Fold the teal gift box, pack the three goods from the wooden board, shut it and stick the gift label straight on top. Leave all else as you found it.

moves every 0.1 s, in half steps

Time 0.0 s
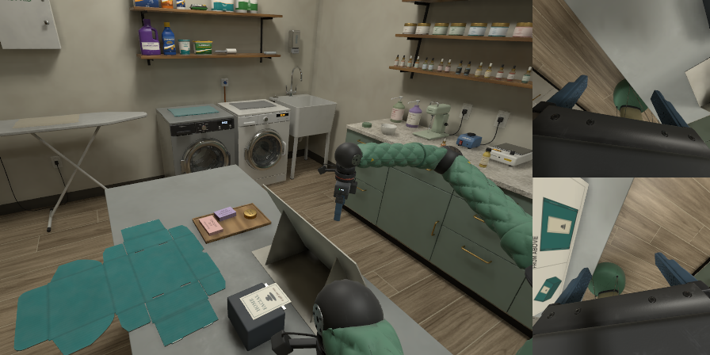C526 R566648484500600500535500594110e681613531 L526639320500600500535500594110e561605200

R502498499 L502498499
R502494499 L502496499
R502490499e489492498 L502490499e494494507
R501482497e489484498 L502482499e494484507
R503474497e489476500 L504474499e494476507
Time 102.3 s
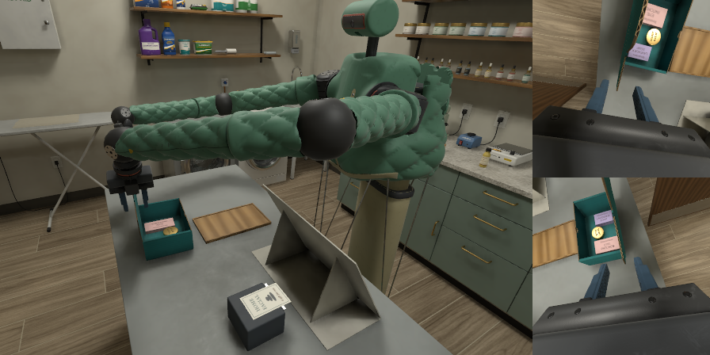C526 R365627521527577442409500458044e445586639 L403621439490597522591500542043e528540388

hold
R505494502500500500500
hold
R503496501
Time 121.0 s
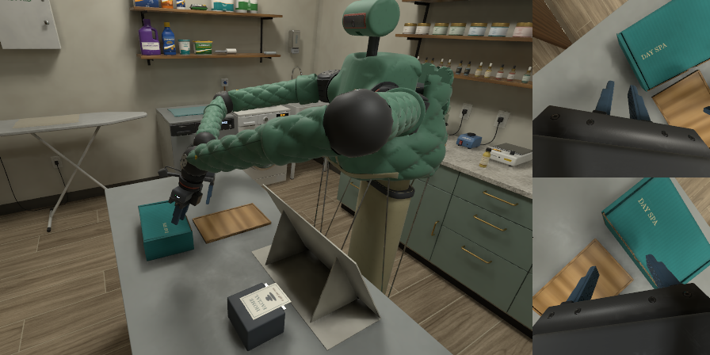C526 R435647494484590460402482499082e446585642 L428639449467594498531513594025e539535381

R575494501479470519497 L471496486494536485495
R563498480479470517500 L473498485495534487500
R552500467479472517496e506526500 L473498485495534487495
R545504457479472517500 L473498485494534485500
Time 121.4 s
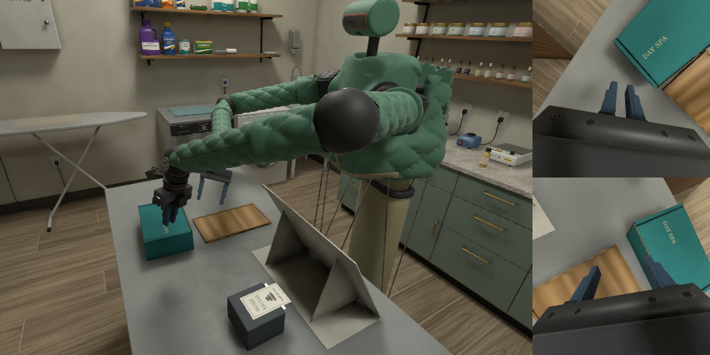C526 R448647491482581444407468482075e448590647 L422639446477597502555511583015e535536384

R544504447479472519497 L473496485494534485495e452510531
R542506443479472519500 L473496487494536485500
R543506440477470519496 L473496487494536485497
R543506440477470518500 L473498487494534485500
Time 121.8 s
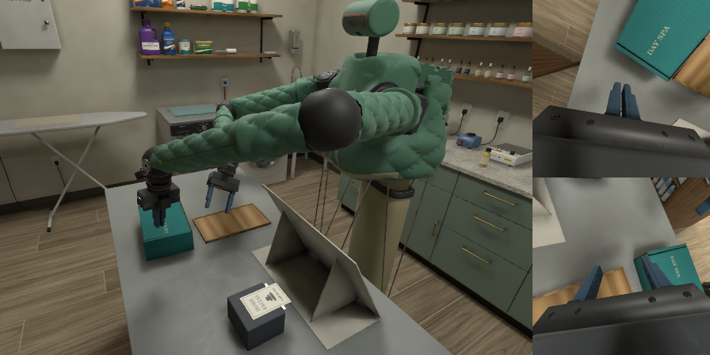C526 R456648479485570430417452470068e449597642 L416639443488599503575507566004e528536388

R543508440479470519497 L473498485494534485495
R543506440479472519500 L473496485495534487500
R543506440477472519496 L475494486495534487500e451518538
R545506440477472518500 L486496491495522491500
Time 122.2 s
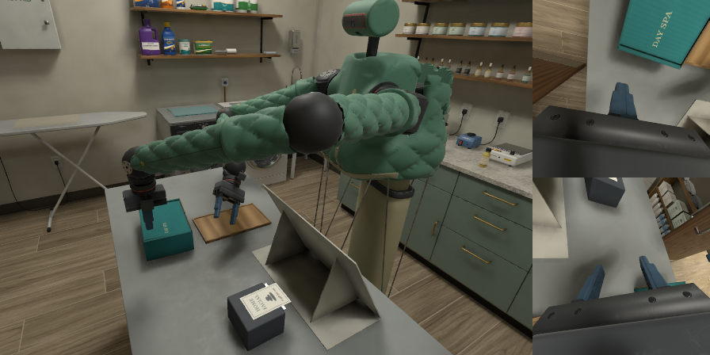C526 R464650465493557418432437462061e450604634 L410639439499600501589501546000e522539393

R543504440479472517496
R544506442479472519500
R545506444479472519497
R547506443479472517500
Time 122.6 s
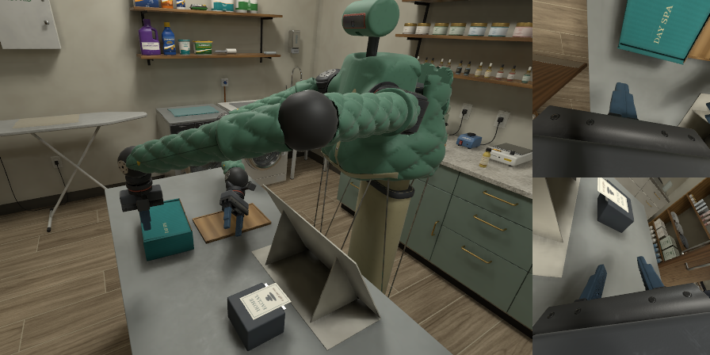C526 R473652453503544410449423461054e450608625 L409639438500600499591500542000e520538394

R546506441477470519496
R546508441477470519500
R545506444479472519497
R546506446479472517500
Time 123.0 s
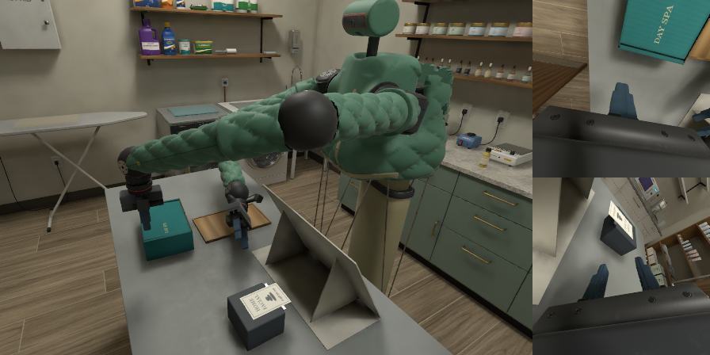C526 R481654441516532407466413464047e449608612 L409639438500600499591500542000e520538394

R546506446479472519496
R546506446479472519500
R547506443479470519496
R547508445479470519500
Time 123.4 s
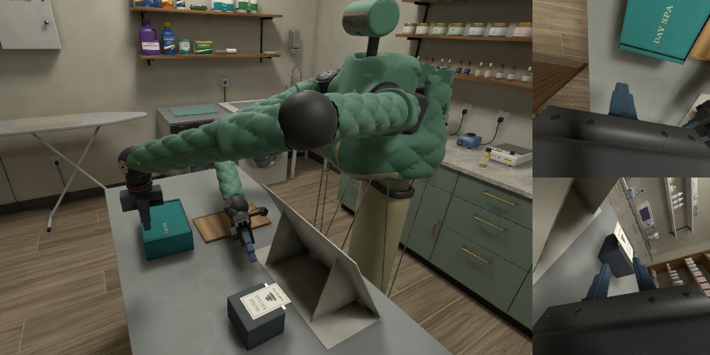C526 R491656427534521408487404474039e449606596 L409639438500600499591500542000e520538394

R544506447479472519497
R544508449479472519500
R543508451481474518500
R528504472487484511500
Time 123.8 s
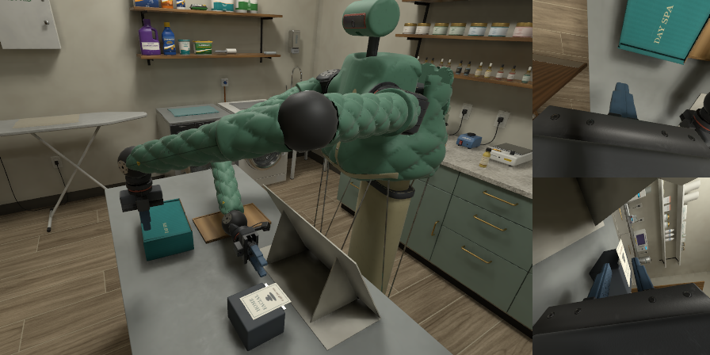C526 R500658416549513414505401487036e452604579 L409639438500600499591500542000e520538394

R512498491 L501496504
hold
R501496504
hold
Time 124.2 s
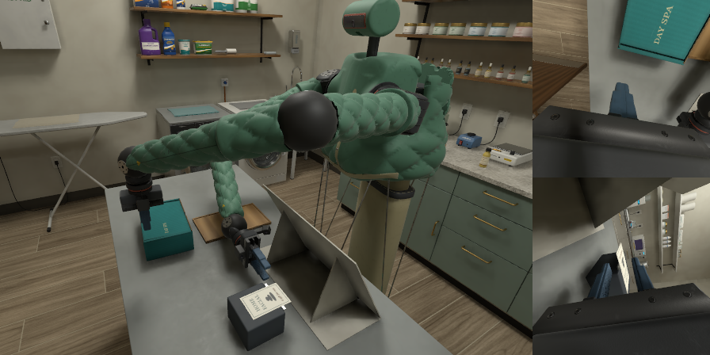C526 R501658415551512415507401490036e452605577 L409639439500600499591500542000e520538395

hold
R519502482499500498497
R531506464501498497500
R534506461
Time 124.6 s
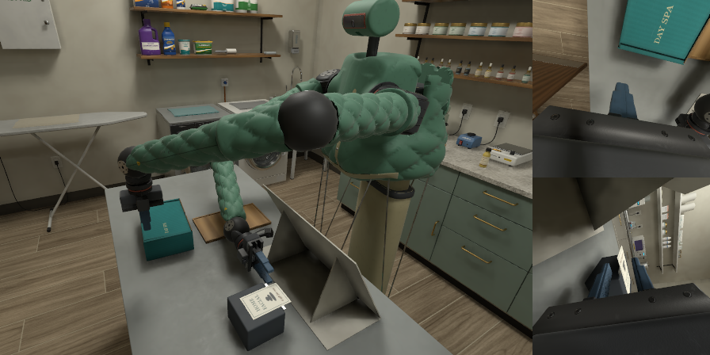C526 R504660411552512416506401490034e454606573 L409639438500600499591500542000e520538394

R521502471500500500494
R516502481
R515498483
R511498489
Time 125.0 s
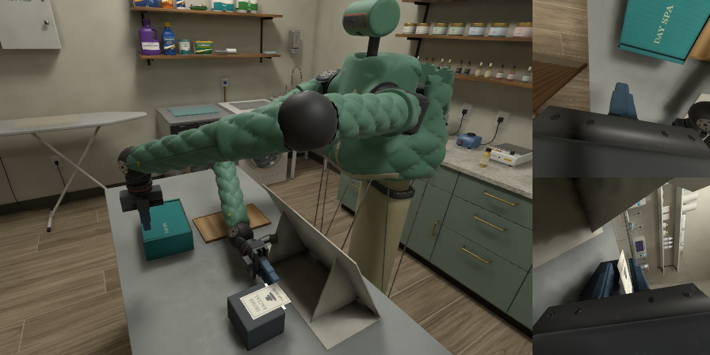C526 R508660405552512416505401490028e457608568 L409639438500600499591500542000e520538395

hold
hold
R503496501500500500472
hold
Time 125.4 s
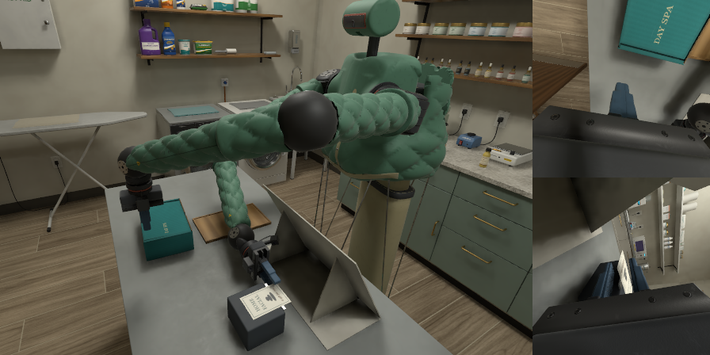C526 R508661404552512416505401489028e457608567 L409639438500600499591500542000e520538395

hold
hold
hold
hold
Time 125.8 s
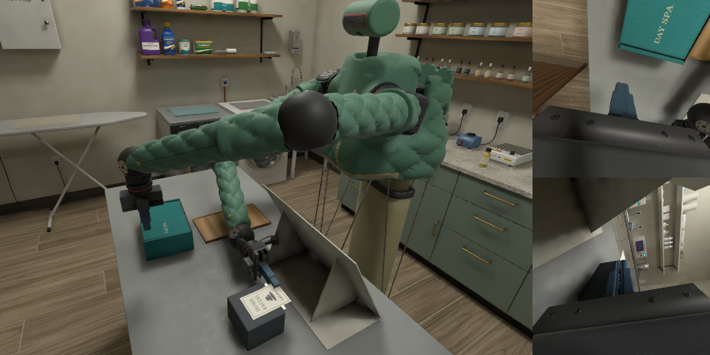C526 R508661404552512416505401489000e457608567 L409639438500600499591500542000e520538395

R501494504
R501486504
R503472503
R504456505
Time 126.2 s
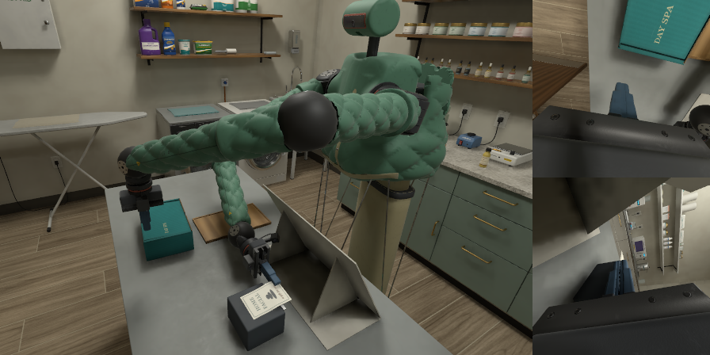C526 R508657404552512416505401489000e456607567 L409639438500600499591500542000e520538395

R505442507
R507436508
R505440509
R491444521e482458509
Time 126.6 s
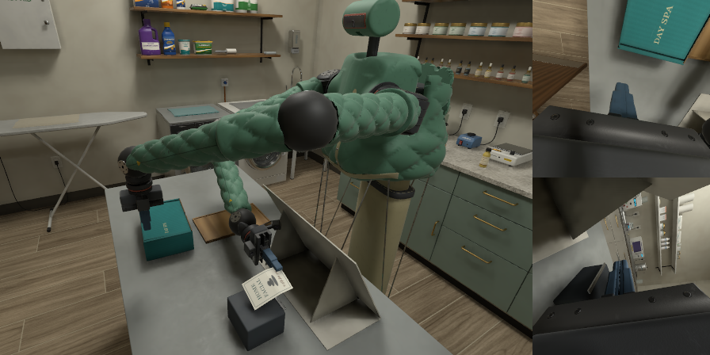C526 R509645405552512415506401489000e453600569 L409639438500600499591500542000e520538395

R473452536499500498500e478460526
R448466554499502496500e476472548
R434482568499502496500e476480561
R424488575499502496500e477480567
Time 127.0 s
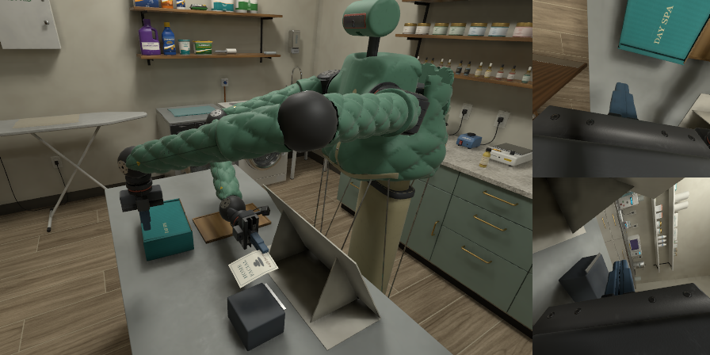C526 R497640417551511415504401490000e448593580 L409639438500600499591500542000e520538395

R424488575499502496500e480480566
R424492575500502494500e483482567
R427490573500502494500e485480561
R424490575500502496500e486478563
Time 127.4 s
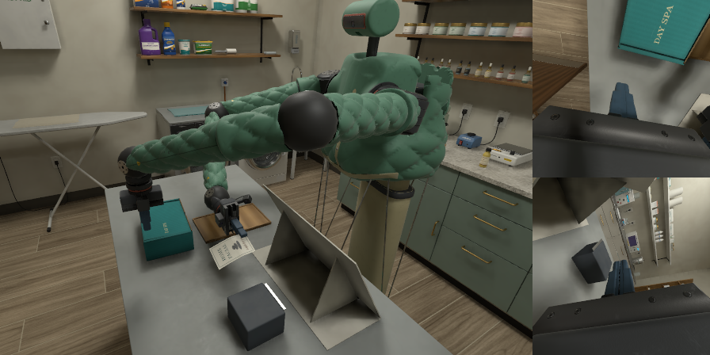C526 R482638432550509414499401490000e444589596 L409639438500600499591500542000e520538394

R423488573499502496500e489478560
R422490575499502496500e491478561
R423490577498502494500e494480556
R426488574498502494500
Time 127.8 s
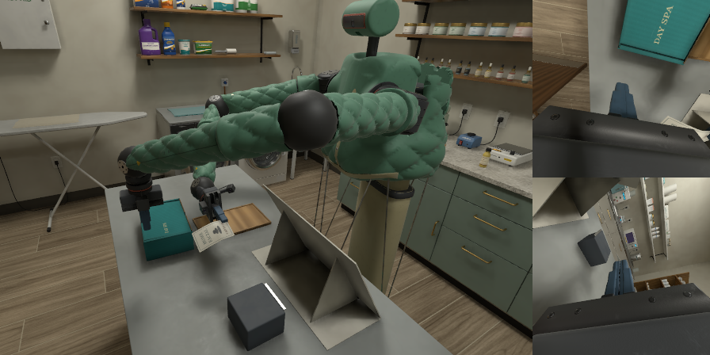C526 R467637446549507413497401491000e442584611 L409639438500600499591500542000e520538394

R425490572500504496500
R425490572500504496500
R424490575499502496500e499484543
R423490577499502496500e500484539
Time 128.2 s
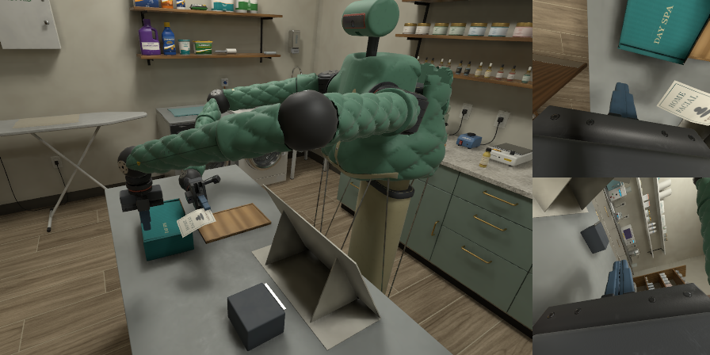C526 R449635463547504412493401491000e442580624 L409639438500600499591500542000e520538394

R426488574500502496500e501484536
R426490574500502494500e503488535
R425488572498502494500e503490531
R425490572499502496500e504496526
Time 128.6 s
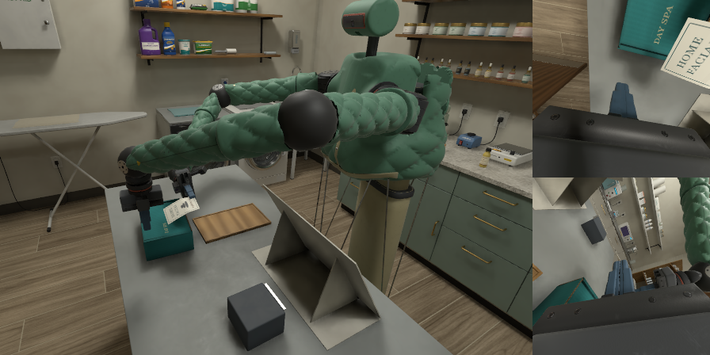C526 R433633478545502411489401492000e442575635 L409639438500600499591500542000e520538394

R426496574500504496500e503496525
R424508575500504496500
R428520569499502496500
R426530569499502496500
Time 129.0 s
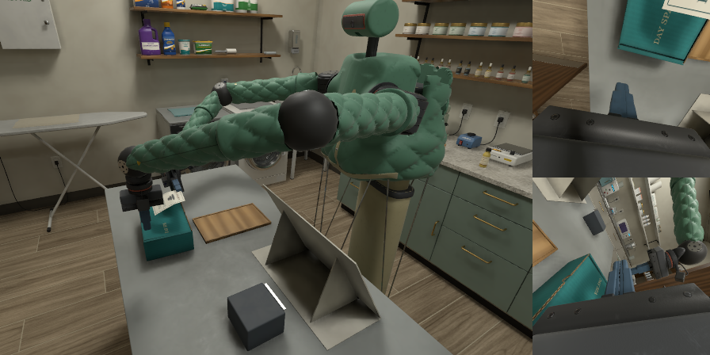C526 R418636493543501410486401492000e444574643 L409639439500600499591500542000e521538394

R433532566499502496500e502526495
R458520542
R485504517
hold
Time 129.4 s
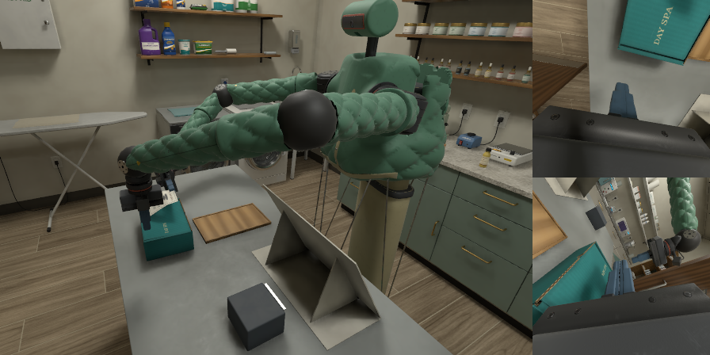C526 R410640500543500410484402493000e445576645 L409639439500600499591500542000e521538394

hold
hold
hold
R502496499
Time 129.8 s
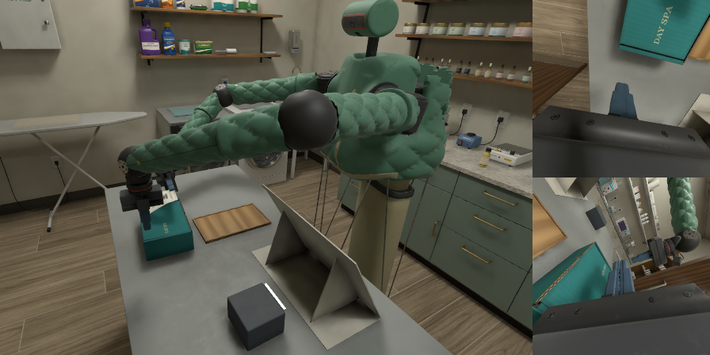C526 R410640500543500410484401493000e445576645 L409639439500600499591500542000e521538394

hold
hold
hold
R503512501 L487502539
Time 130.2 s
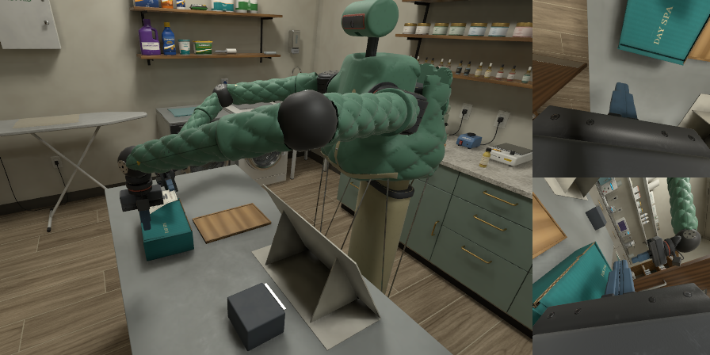C526 R410640500543500410484401493000e445576645 L409639439500600499591500543000e520538394

R503526501 L471508580e436520557
R503536501499500498500 L460512608e423522573
R501532502 L461510603e427522573
R503526501 L462510602501500502500e430526574
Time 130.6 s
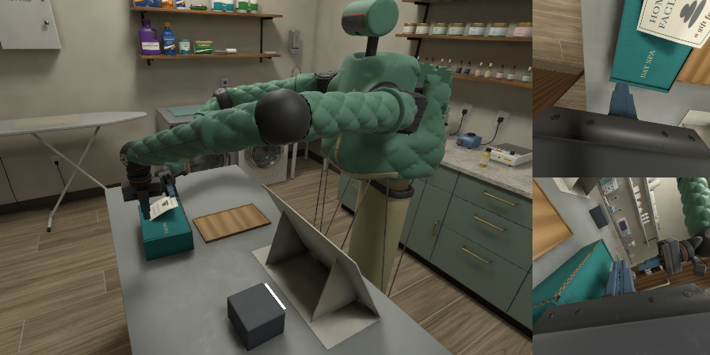C526 R410648500543499410484402493000e445580642 L401642459501600499591500542000e510540405

R503516501 L465508604e430528579
R504512500 L467508598e432534580
R506512500 L469512598e437538580
R504512499 L480524581e448540570
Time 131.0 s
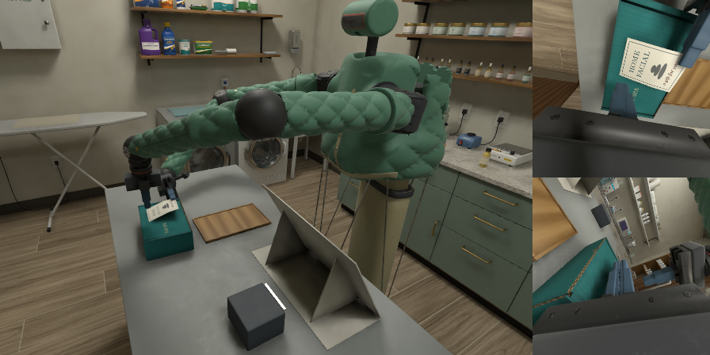C526 R411651500543499410484402493000e445583642 L394645480500600500591500542000e498542418

R502514499 L493540565e458546557
R502512499 L508552538e473548536
R503510497 L517552517e483546522
R503506497 L515544505e489544515
